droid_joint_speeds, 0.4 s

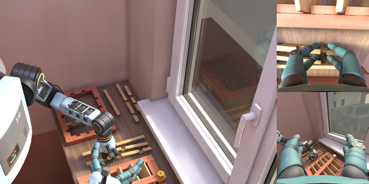R joints 28 27 -7 120 -80 69 -116, 447 -50 1220, 17 98 -7, 98 -17 -13, 112, tips 19 -66 131, 19 66 131, -19 66 131, -19 -66 131. L joints -11 36 -14 123 32 -99 61, 329 257 803, 0 0 -100, -85 -52 0, 22, tips 19 20 131, 19 -19 131, -19 -19 131, -19 20 131. Torso joints 738. Base. Camera 590 -692 2076, -10 73 -67, 99 15 1

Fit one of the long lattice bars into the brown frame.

[0.00, 0.00, 0.00, 0.00, 0.00, 0.00, 0.00, 0.00, 0.000, 0.000, 0.000, 0.000, 0.000, 0.000, 0.000, 0.000, 0.000, 0.000, 0.000, 0.000, -0.06, -0.37, 0.24, 0.10, -0.25, -0.28, 0.98, 0.80, 0.000, 0.000, 0.000, 0.000, 0.000, 0.000, 0.000, 0.000, 0.000, 0.000, 0.000, 0.000, 0.000, 0.000, 0.000, 0.000]
